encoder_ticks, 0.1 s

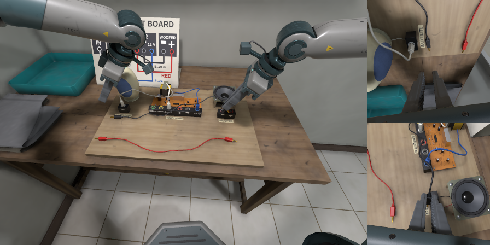R joints 118 53 -116 124 -80 54 2, 539 -183 900, 18 36 -92, 90 -43 1, 11. L joints 117 26 -118 106 -83 102 -20, 578 258 927, 2 57 -82, -100 3 0, 18. Torso joints 569. Camera 133 -5 1290, 65 -3 -76, -5 -100 0
3389,2653,723,3464,1135,2665,2075,11,3375,2345,704,3254,1107,3210,1816,18,569

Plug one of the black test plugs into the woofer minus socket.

3367,2738,730,3507,1073,2558,2101,0,3375,2345,704,3254,1107,3211,1815,18,568
